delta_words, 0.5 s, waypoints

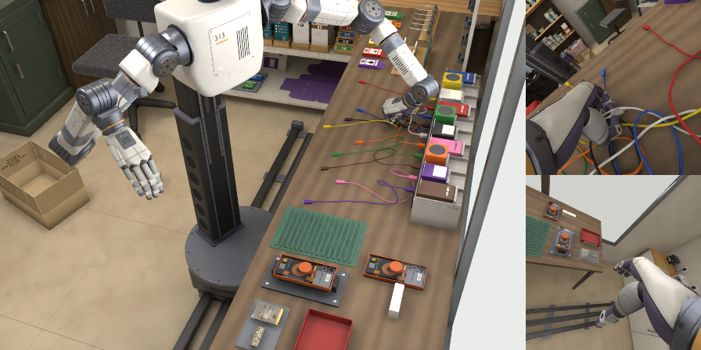R -343 865 983, 0 100 0, 67 0 -74, 96, tips 15 -12 123, 21 106 124, 4 106 125, -13 107 122, -28 104 102. L 409 1237 1661, 4 99 11, 86 2 -51, 2, tips 18 -33 107, 20 -57 108, 6 -44 64, -10 -41 57, -21 -40 52. Base. Camera 1237, -4 66 75, 100 6 0

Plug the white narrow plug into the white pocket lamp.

R right 0 L up 23 ccw 2 close 2t501491496i501508496m500499499r499497498l500498498
